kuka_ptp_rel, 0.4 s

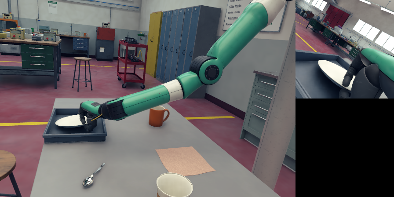R joints 5 31 38 -75 -56 100, 765 -246 38, 20 -45 -87, 36 -79 49, 1, tips 25 35 136, 30 56 128, 9 56 79. Camera 811 687 457, -33 -90 -29, -94 31 10

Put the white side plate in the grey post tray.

PTP_REL {A1 0.75, A2 0.14, A3 1.25, A4 5.81, A5 0.67, A6 -4.56}
GRIP(0.0)
SET_thumb({thumb_x 1.0, thumb_y 1.7, thumb_z -1.3})
SET_index({index_x -0.5, index_y 3.0, index_z 3.3})
